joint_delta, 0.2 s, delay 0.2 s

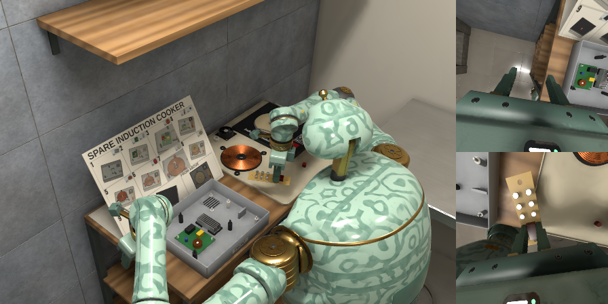R joints 107 37 -78 129 -123 123 19, 386 -121 101, 2 0 -100, 52 -86 1, 17. L joints 95 96 -57 134 -122 110 6, 401 403 153, 37 2 -93, 6 -100 0, 59. Torso joints 220. Base. Camera -297 812 1079, 55 -57 -61, -71 -70 1

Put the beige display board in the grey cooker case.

R485329506411450528740484 L500501499500501498500500 B500500500
